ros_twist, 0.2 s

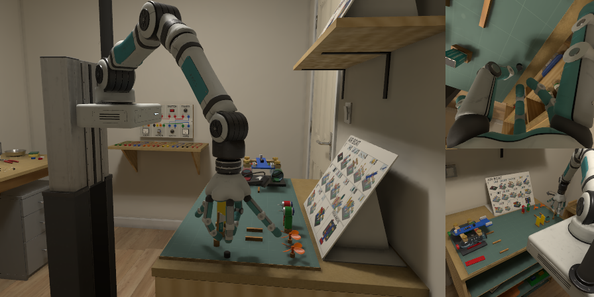R 526 -427 930, 0 0 -100, -41 -91 0, 27, tips 0 -21 147, 112 -36 130, 12 17 147, -12 18 146, -112 -37 130. Base. Camera 600 -1149 1245, -12 98 -15, 99 12 1

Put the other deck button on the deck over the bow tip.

twist: {linear: {x: -0.001, y: 0.002, z: -0.116}, angular: {x: 0.00, y: 0.00, z: 0.00}}
gripper: {position: 0.026}
thumb: {thumb_x: 0.000, thumb_y: 0.000, thumb_z: 0.000}
index: {index_x: 0.000, index_y: 0.000, index_z: 0.000}
middle: {middle_x: 0.000, middle_y: 0.000, middle_z: 0.000}
ring: {ring_x: 0.000, ring_y: 0.000, ring_z: 0.000}
little: {little_x: 0.000, little_y: 0.000, little_z: 0.000}
cmd_vel: {linear: {x: 0.000, y: 0.000}, angular: {z: 0.00}}
